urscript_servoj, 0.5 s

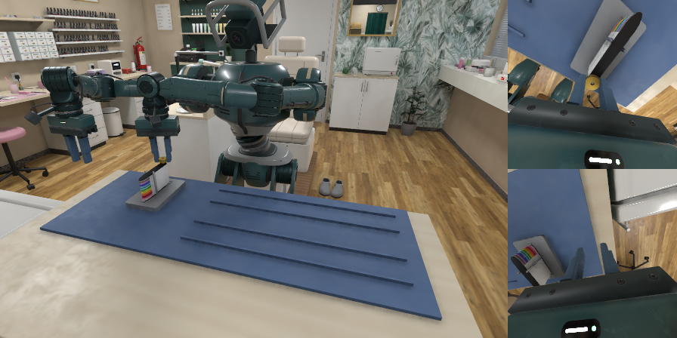R joints 95 57 -81 87 -88 103 -149, 496 -351 128, 0 0 -100, -1 -100 0, 30. L joints 98 -14 -86 69 -84 95 -77, 394 -162 109, 0 0 -100, 32 -95 0, 24. Torso joints 352. Base. Camera 1073 310 442, -87 -25 -43, -27 96 0
servoj([1.6537, 1.0029, -1.4065, 1.5172, -1.5360, 1.8003, -2.6083]) # right
rq_move(185) # right
servoj([1.7076, -0.2505, -1.4944, 1.2025, -1.4591, 1.6573, -1.3497]) # left
rq_move(199) # left
set_torso([0.352])
set_base([0.000, 0.000, 0.0000])

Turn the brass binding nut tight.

servoj([1.6985, -0.2507, -1.4806, 1.2051, -1.4743, 1.6693, -1.9451]) # left
rq_move(255) # left
set_base([0.000, 0.000, -0.0001])
